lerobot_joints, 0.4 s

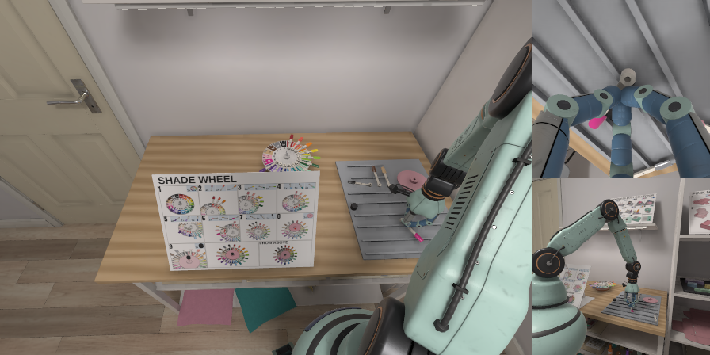R joints 53 41 112 2 27 25, 250 -369 38, -7 0 -100, 18 -98 -2, 0, tips 0 -8 146, 6 4 146, -6 4 146. Torso joints 314. Base. Camera 41 185 741, 59 -20 -78, -33 -95 0
{"j1.pos": 52.9, "j2.pos": 40.6, "j3.pos": 112.2, "j4.pos": 1.7, "j5.pos": 26.9, "j6.pos": 25.1, "grip.pos": 0, "thumb_x.pos": 0.0, "thumb_y.pos": -7.8, "thumb_z.pos": 146.3, "index_x.pos": 5.7, "index_y.pos": 4.0, "index_z.pos": 146.4, "middle_x.pos": -5.9, "middle_y.pos": 4.0, "middle_z.pos": 146.0, "t1.pos": 314.3, "forward.pos": 0.0, "left.pos": 0.0, "turn_left.pos": 0.0}

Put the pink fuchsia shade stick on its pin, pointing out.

{"j1.pos": 53.0, "j2.pos": 38.6, "j3.pos": 112.5, "j4.pos": 1.6, "j5.pos": 28.6, "j6.pos": 25.1, "grip.pos": 3, "thumb_x.pos": 0.0, "thumb_y.pos": 5.7, "thumb_z.pos": 138.6, "index_x.pos": -12.1, "index_y.pos": -6.6, "index_z.pos": 133.8, "middle_x.pos": 10.6, "middle_y.pos": -6.0, "middle_z.pos": 134.5, "t1.pos": 314.3, "forward.pos": -0.1, "left.pos": -0.1, "turn_left.pos": 0.0}
